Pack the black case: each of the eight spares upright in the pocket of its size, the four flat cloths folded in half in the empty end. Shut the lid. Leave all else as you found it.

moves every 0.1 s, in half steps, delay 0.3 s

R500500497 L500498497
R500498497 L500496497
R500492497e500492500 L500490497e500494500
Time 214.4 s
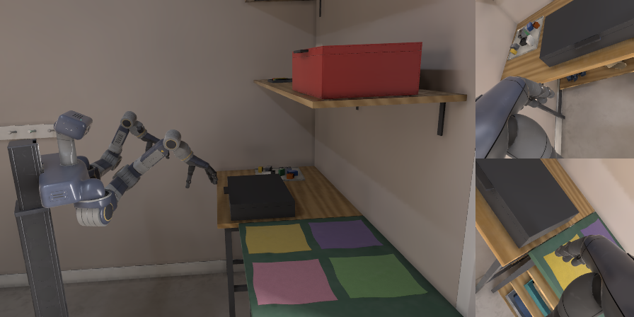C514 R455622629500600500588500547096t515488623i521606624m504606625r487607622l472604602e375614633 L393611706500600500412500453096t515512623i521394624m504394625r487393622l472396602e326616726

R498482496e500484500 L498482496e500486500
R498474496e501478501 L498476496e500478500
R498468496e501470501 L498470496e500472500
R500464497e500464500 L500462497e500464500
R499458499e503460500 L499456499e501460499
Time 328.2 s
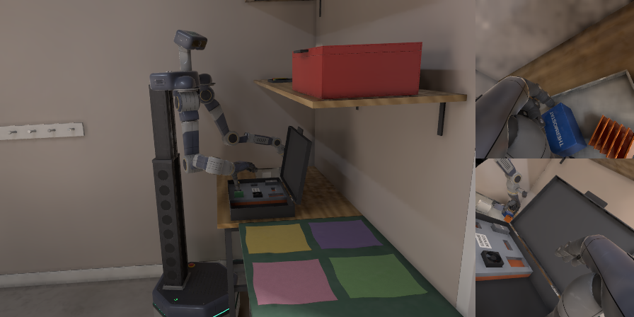C514 R503630663535585540556447564096t515488623i521606624m504606625r487607622l472604602e441615688 L584673829501600500405501470050t515498624i515409625m506456574r490460566l479461559e485608800

hold
Lt500495500i500505500
Lt500495500i500505500
Lt500496500i500505500
Lt500496500i500505500
Lt500499500i500501500
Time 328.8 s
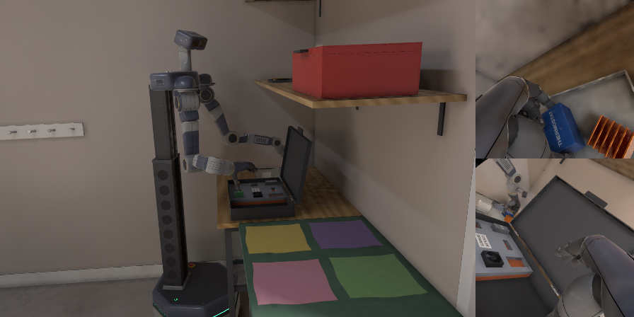C514 R503630663535585540556447564096t515488623i521606624m504606625r487607622l472604602e441615688 L584673829501600500405501470041t515492624i515414625m506456574r490460566l479461559e485608800

Lt501494500i501506500m500500499r500500499l500500499
Lt501488499i501512499m500500497r500500497l501500497
Lt501485499i501515499
Lm500500497r500500497l501499497
Lt500485498i501516498m500500497r500500497l501499497
Lm500500497
Lm500500497r500500497l500500498
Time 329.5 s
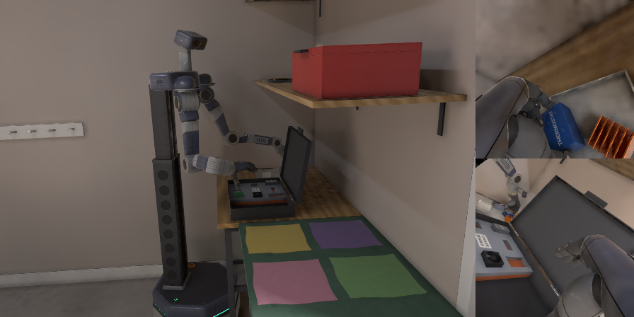C514 R503630663535585540556447564096t515488623i521606624m504606625r487607622l472604602e441615688 L584673829501600500405501470036t515489624i515419625m506456571r490460563l479461557e485608800

Lm500500497r500500497l500500498
L497494500
L497488500t501484499m500500497r500499497l500499498
L497482500
L499476499
L499472499i502515498m500499498r499499499l500499499
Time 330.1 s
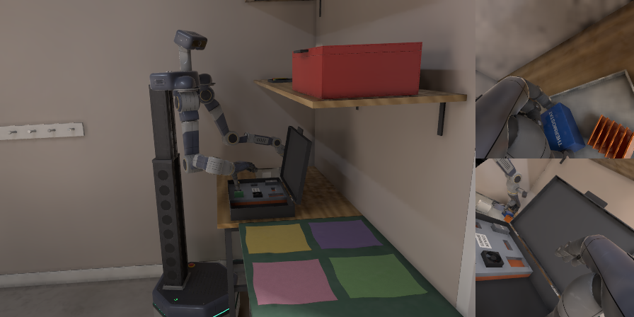C514 R503630663535585540556447564096t515488623i521606624m504606625r487607622l472604602e441615688 L584673829501600500405501470036t515489624i515419625m506456566r490460559l479460553e485608800

L499470501
L499474501
L499478499r500498499
L499482499
L499484501
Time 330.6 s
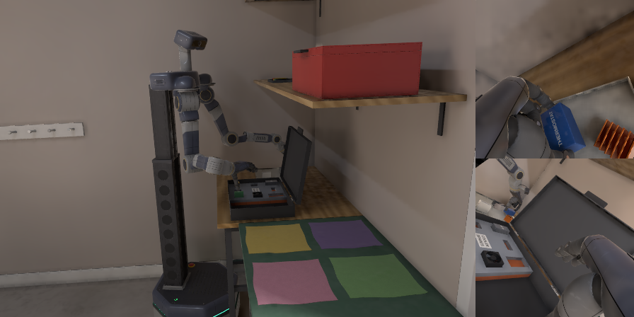C514 R503630663535585540556447564096t515488623i521606624m504606625r487607622l472604602e441615688 L584666829501600500405501470036t515489624i515419625m506455563r490459556l478459551e484608800

hold
hold
L497494500
L489480498501504501500
L476464494500510503500e485508492
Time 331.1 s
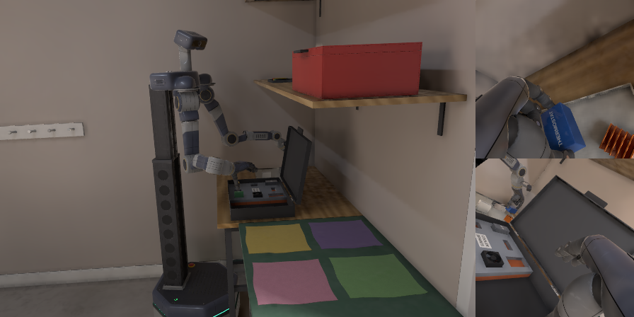C514 R503630663535585540556447564096t515488623i521606624m504606625r487607622l472604602e441615688 L584662829501600500405501470037t515489624i516419625m506455563r490457556l478458551e484608800

L460454491499518501500e474512493
L450454487500522500500
L444464482500526500500
L442476477499530501500
L439484475499532501500
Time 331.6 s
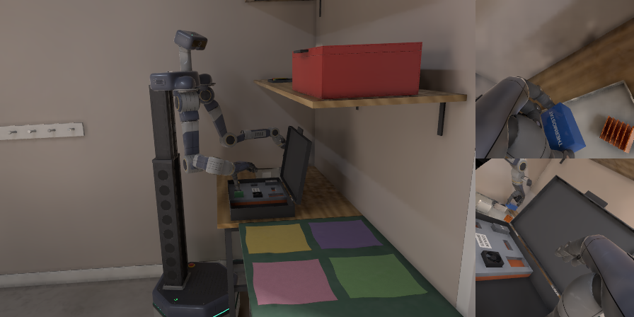C514 R503630663535585540556447564096t515488623i521606624m504606625r487607622l472604602e441616688 L580656828500600500403500477037t515489624i516419625m506455563r490457556l478458551e480610799

L439488472499532501500
L438490468500532500500
L436492464500534500500
L434494462499534501500
L437494462499532501500t502484498i500514498
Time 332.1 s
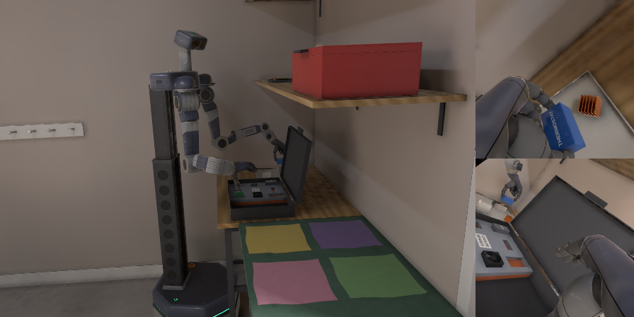C514 R503630663535585540556447564096t515488623i521606624m504606625r487607622l472604602e441616688 L564649822500600500400500504037t515489624i516419625m506455563r490457556l478458551e468614798

L440496462499532501500
L441496460499532501500
L441498458500532500500
L440498453500532500500
L440498451499532501500
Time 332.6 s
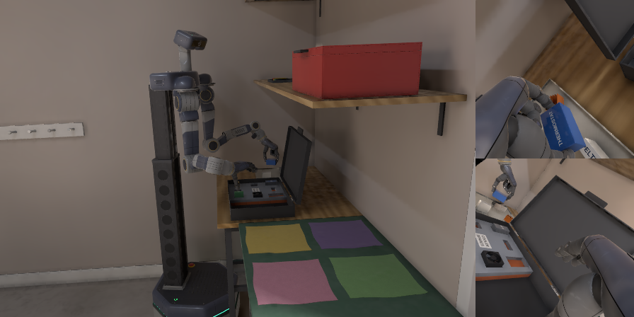C514 R503630663535585540556447564096t515488623i521606624m504606625r487607622l472604602e441616688 L547648811500600500406500535036t516488624i514419625m506455563r490457556l478458551e454616797

L442498448499532501500
L444498446499532501500
L445498445499532501500
L446498443500532500500
L448498442500532500500
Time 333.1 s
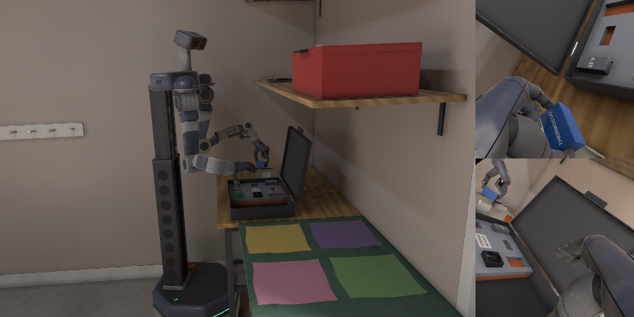C514 R503630663535585540556447564096t515488623i521606624m504606625r487607622l472604602e441616688 L531647798500600501421499562036t516488624i514419625m506455563r490457556l478458551e442615796

L450500439499532501500t499485499i502515499
L453500439497532500500
L456500436497530500500
L458498433499526501500
L460500428499526501500
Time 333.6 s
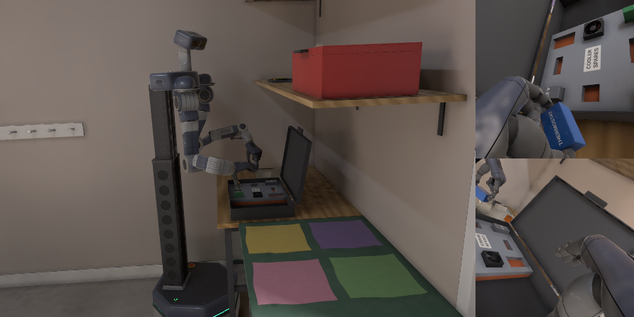C514 R503630663535585540556447564096t515488623i521606624m504606625r487607622l472604602e441616688 L517647782499600501443499582036t516488624i514419625m506455563r490457556l478458551e432613797

L459502423499526501500
L462504420499526501500
L465504420499526501500
L468504425499526501500
L468506431497524500500
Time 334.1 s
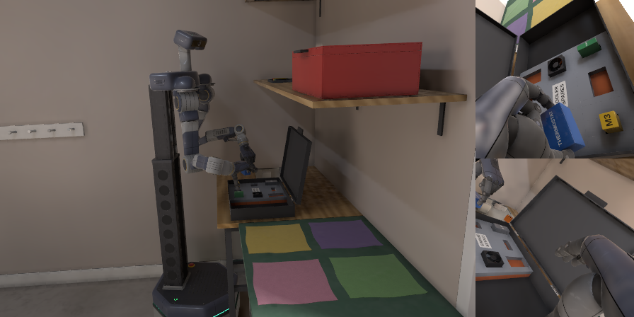C514 R503630663535585540556447564096t515488623i521606624m504606625r487607622l472604602e441616688 L506647762499600500467500594036t514488625i515419625m506455563r490457556l478458551e428612801

L473514440497520500500
L478524450499516501500
L484540467499510501500
L491552483
L494546495
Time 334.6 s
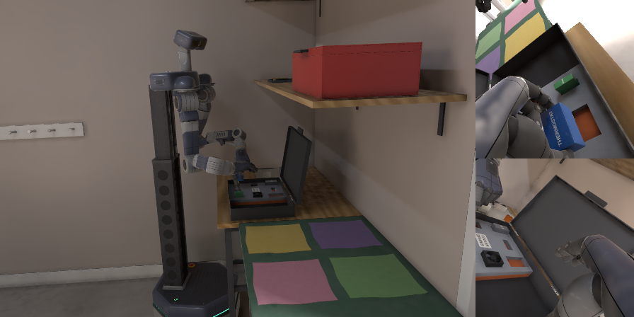C514 R503630663535585540556447564096t515488623i521606624m504606625r487607622l472604602e441616688 L497650742498600500490500599036t514488625i515419625m506455563r490457556l478458551e433613804

L497532500
L499516501
Lt502485498
hold
hold
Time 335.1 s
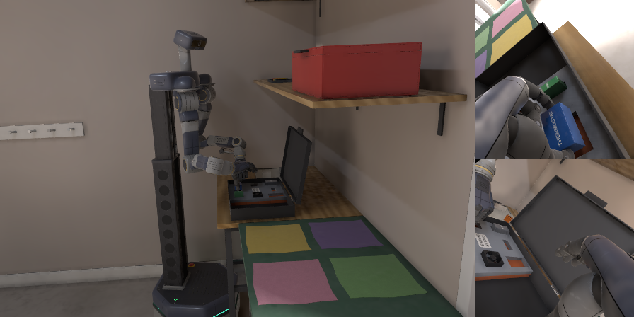C514 R503630663535585540556447564096t515488623i521606624m504606625r487607622l472604602e441616688 L495661737497600499494500600036t514488625i515419625m506455563r490457556l478458551e434613805

hold
hold
L499498504
hold
hold
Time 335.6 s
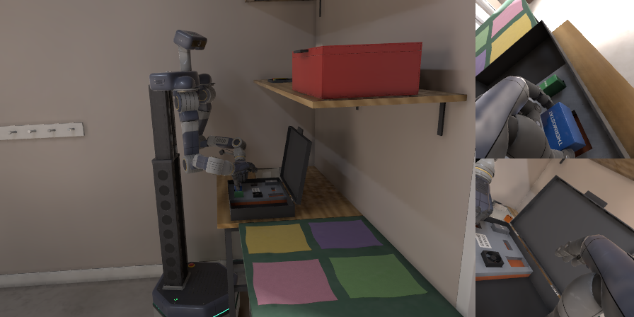C514 R503630663535585540556447564096t515488623i521606624m504606625r487607622l472604602e441616688 L495662737497600499494501600036t515488624i515419625m506455563r490457556l478458551e434613805

hold
L497502500
L496506502500500497500
L496510502
L496510502499502499500
L497506503
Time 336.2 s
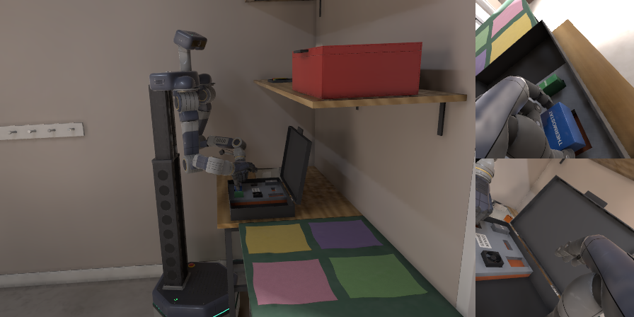C514 R503630663535585540556447564096t515488623i521606624m504606625r487607622l472604602e441616688 L495662737497600499494501600036t515488624i515419625m506455563r490457556l478458551e434613805

L499504501
L499504501t500485498
L499504501
L499506501
L499508501
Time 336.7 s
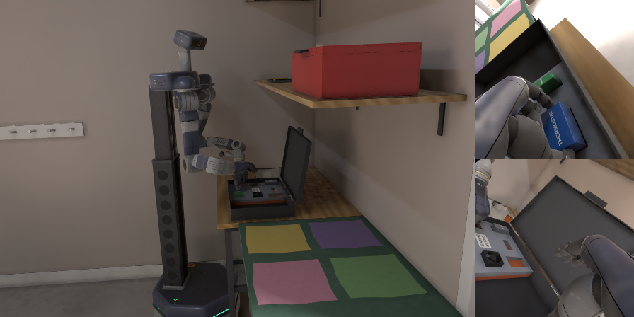C514 R503630663535585540556447564096t515488623i521606624m504606625r487607622l472604602e441616688 L495664737498600499495501600036t515488624i515419625m506455563r490457556l478458551e433613805

L499508501
L499508501
L499508501
L499506501
hold
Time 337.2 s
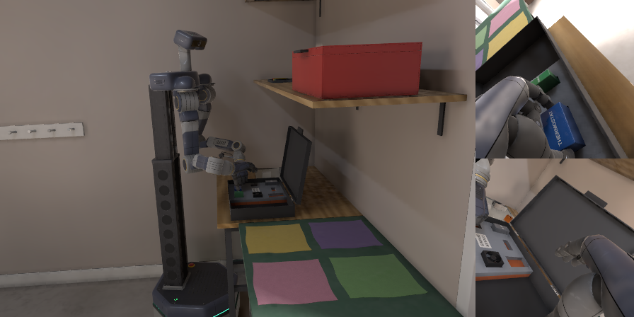C514 R503630663535585540556447564096t515488623i521606624m504606625r487607622l472604602e441616688 L495667737498600499495501600036t515488624i515419625m506455563r490457556l478458551e433613805

hold
Lt500489499i501511499
Lt500497500i500503500
Lt500501500i500499500
Lt500502500i500498500
Lt500504500i500497500
Lt500504500i500496500
Lt500504500i500497500
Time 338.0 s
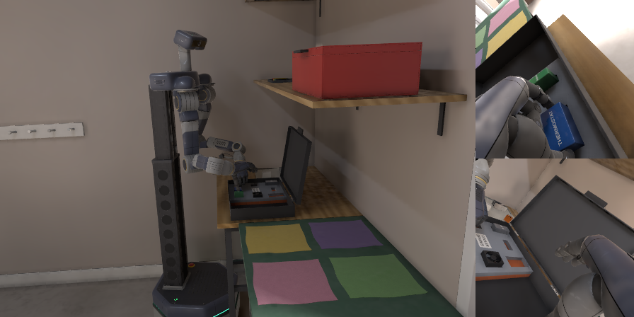C514 R503630663535585540556447564096t515488623i521606624m504606625r487607622l472604602e441616688 L495668737498600499495501600038t515489624i515417626m506455563r490457556l478458551e433613805

Lm500500502r500501501l500501501
Lt500501500m500501506r500501502l501503503
Lr500502506l500502505
L499500501t500499500m500500506r500501504
Lm500500506r500503504l500500503
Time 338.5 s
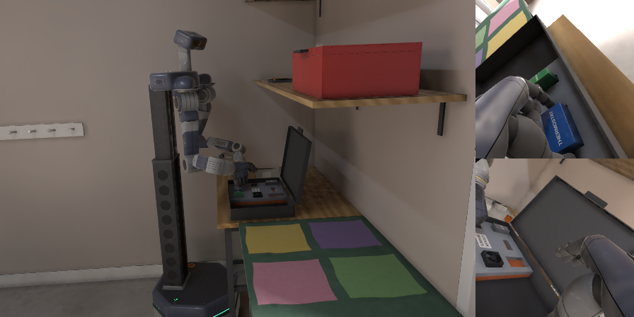C514 R503630663535585540556447564096t515488623i521606624m504606625r487607622l472604602e441616688 L495668738498600499495501600045t515494624i515413625m506455563r490457556l478459551e433613805

Lr500501505
L499494501t500496500i500503500m500500503l501500504
L497474500t500495500i500504500m500500501l501500503
L497454500500498500500t501490500i501509500m500500498r500499499l501500500
L499446504501492499500t501485499i502515499m500500497r500500497l501500497
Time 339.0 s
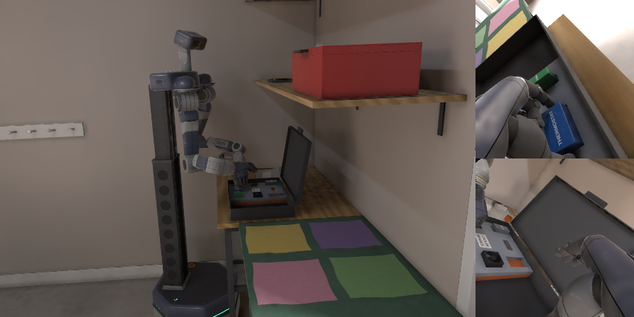C514 R503630663535585540556447564096t515488623i521606624m504606625r487607622l472604602e441616688 L495668738498600499495501600044t515494624i515413625m506456573r490461563l478461556e433613805

L500448508501484499500t500501500i500499500m500500501r500500501l500500501
L505456521500476500500l500500502
L512464535500468500500i499491500r500500502l500500502
L517472550501466499500r500500501l500500501
L520476561501464499500
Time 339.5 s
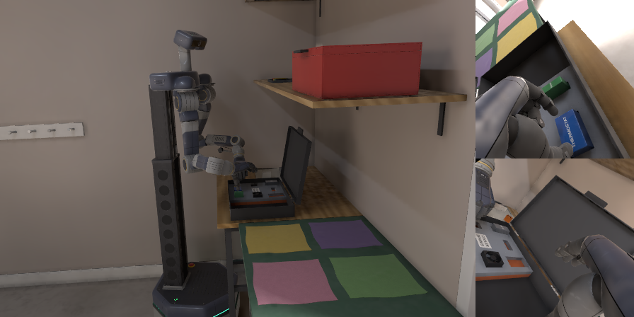C514 R503630663535585540556447564096t515488623i521606624m504606625r487607622l472604602e441616688 L495657738499600499488501599026t516481624i516425625m506456572r490460564l479461557e431613806

L523478570501464499500t500501500
L525482574501466499500
L526486575501466499500
L526488575500466500500
L526490570500466500500
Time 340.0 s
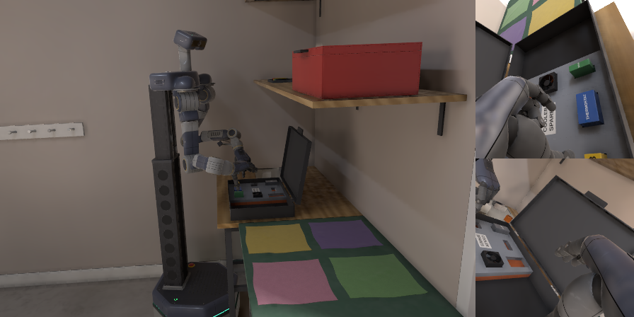C514 R503630663535585540556447564096t515488623i521606624m504606625r487607622l472604602e441616688 L500649752500600499458500591039t515490624i515416625m506456574r490460566l479461560e422609805

L524494563501466499500
L524496560501464499500
L526496558500464500500
L526498558500466500500
L526498558501466499500
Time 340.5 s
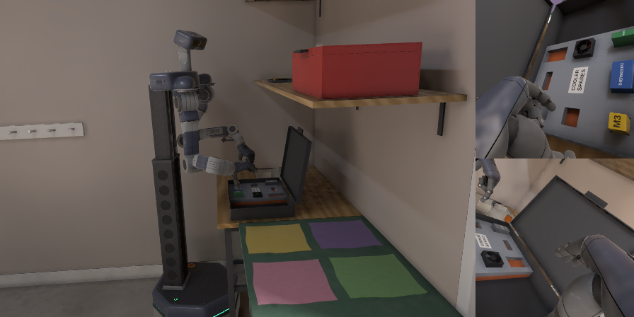C514 R503630663535585540556447564096t515488623i521606624m504606625r487607622l472604602e441616688 L508646771500600500431500572039t515491624i515416625m506456574r490460566l479461560e416607801

L526498558503464500500
L526496558500466500500
L526496558500466500500
L527498557500464500500
L527498557500464500500
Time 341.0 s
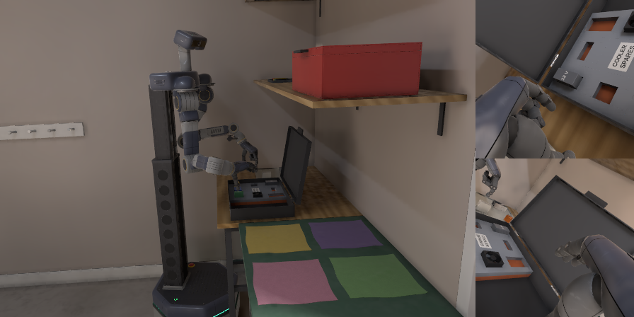C514 R503630663535585540556447564096t515488623i521606624m504606625r487607622l472604602e441616688 L515646787500600500411500545039t515491624i515416625m506456574r490460566l479461560e417608797

L530498557501466499500
L528498555501466499500
L528498552500466500500
L528498550500466500500
L529498548501464499500
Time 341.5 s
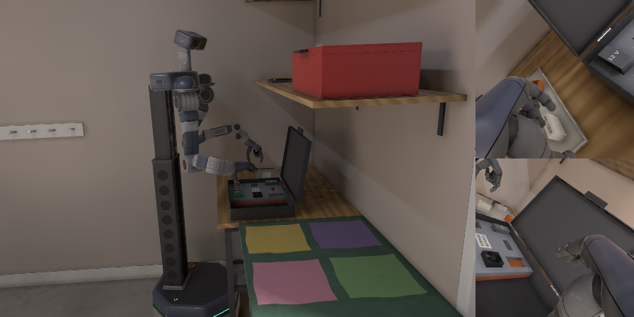C514 R503630663535585540556447564096t515488623i521606624m504606625r487607622l472604602e441616688 L523645802500600500401500514039t515491624i515416625m506456574r490460566l479461560e424610794

L529498545501464499500
L529498542500466500500
L530498541500466500500
L530498538501466499500
L530498535501466499500
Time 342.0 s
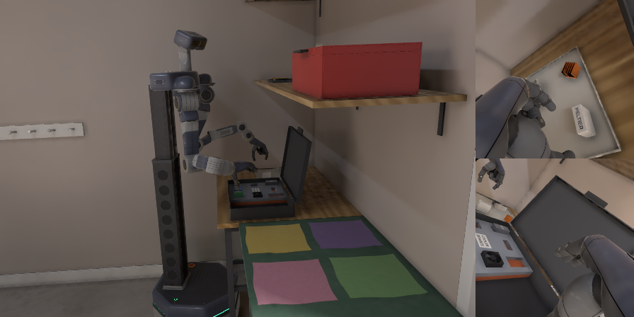C514 R503630663535585540556447564096t515488623i521606624m504606625r487607622l472604602e441616688 L532645816501600500402501480039t515491624i515416625m506456574r490460566l479461560e433613794

L530500533500464500500
L531502531500464500500
L531502531500466500500
L533502530500466500500
L531504528500466500500
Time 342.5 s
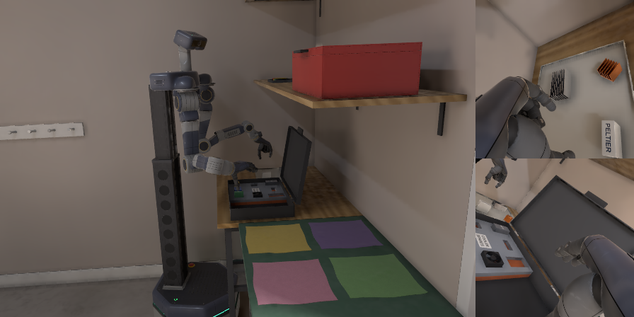C514 R503630663535585540556447564096t515488623i521606624m504606625r487607622l472604602e441616688 L540645826500600500414500449039t515491624i515416625m506456574r490460566l479461560e444615796

L531506528501466499500
L532508527501464499500
L534508525500464500500
L532510524500466500500
L534512522500466500500
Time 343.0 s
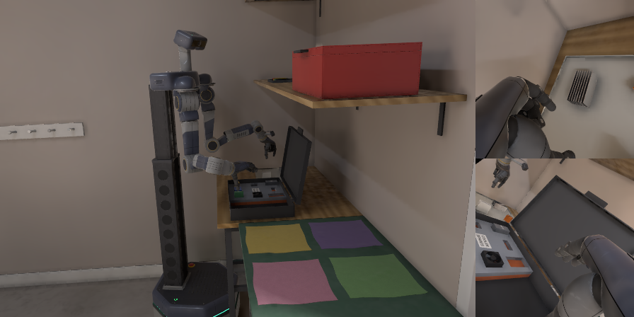C514 R503630663535585540556447564096t515488623i521606624m504606625r487607622l472604602e441616688 L550646834500600500435500424039t515491624i515416625m506456574r490460566l479461560e457616799

L534512522500466500500
L535512521500466500500
L536516519500464500500
L536518517500464500500
L538524515501468499500
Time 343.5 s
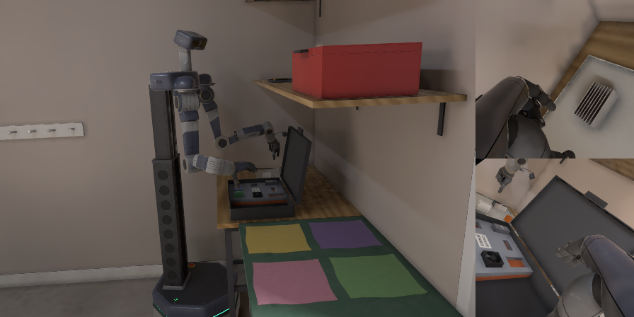C514 R503630663535585540556447564096t515488623i521606624m504606625r487607622l472604602e441616688 L559649840500600500463500407039t515491624i515416625m506456574r490460566l479461560e473613800

L540542515500472497500
L540560512499474499500
L527566509500480500500
L510562504500488500500
L499550501
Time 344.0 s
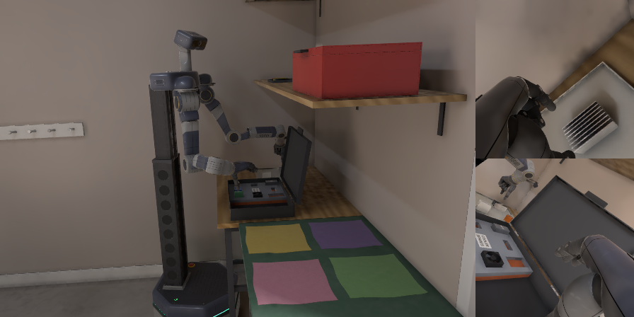C514 R503630663535585540556447564096t515488623i521606624m504606625r487607622l472604602e441616688 L571657845500600500494500400039t515491624i515416625m506456574r490460566l479461560e491605802

L496536499
L496518499
hold
hold
hold
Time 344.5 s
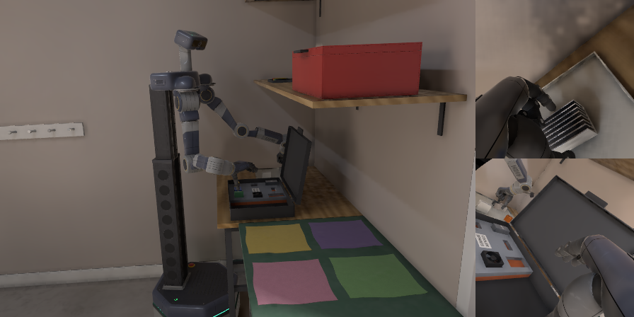C514 R503630663535585540556447564096t515488623i521606624m504606625r487607622l472604602e441616688 L575672846500600500504500400039t515491624i515416625m506456574r490460566l479461560e501597804

L497500500
Lt500495500i500505500
hold
Li500505500
Lt500496500i500505500
Li500505500
Lt500496500i500505500
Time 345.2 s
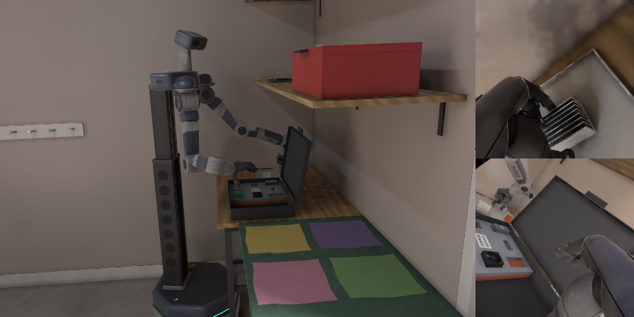C514 R503630663535585540556447564096t515488623i521606624m504606625r487607622l472604602e441616688 L574673846500600500504500400034t515487624i515420625m506456574r490460566l479461560e501597805

Lt500496500i500505500
Lt500496500i500499500
Lt501495499i501505499m500500499r500500499l500500499
Lt501488498i502513498m500500497r500500497l501500498
Lt501483497i502520496l501500497
Lt501483497m500500497r500500497
Lt501481496i502519495m500500497r500500497l501500497
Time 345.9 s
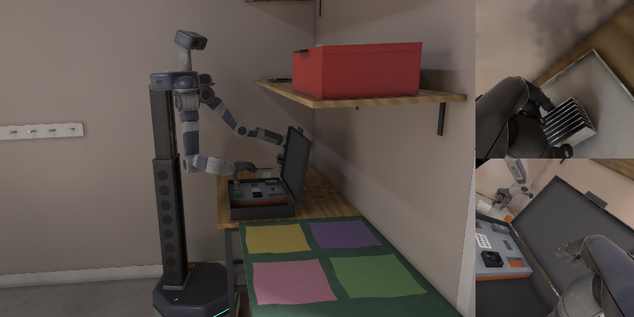C514 R503630663535585540556447564096t515488623i521606624m504606625r487607622l472604602e441616688 L574673846500600500504500400026t515482624i515425625m506456574r490460566l479461559e501597805

Lt501480496m500500497r500500497
Lm500500497r500500497l500500498
Li502518496m500500497r500500497l500500498
hold
L497494500m500500497r500499497l500499498
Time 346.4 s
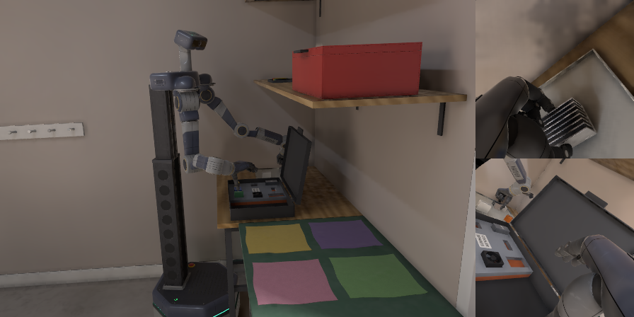C514 R503630663535585540556447564096t515488623i521606624m504606625r487607622l472604602e441616688 L574673846500600500504500400025t515482624i515427625m506456569r490460561l479461555e501597805

L497488500
L497480500m500500497
L497474500
L499470499m500499498r499499499l500499499
L499468499
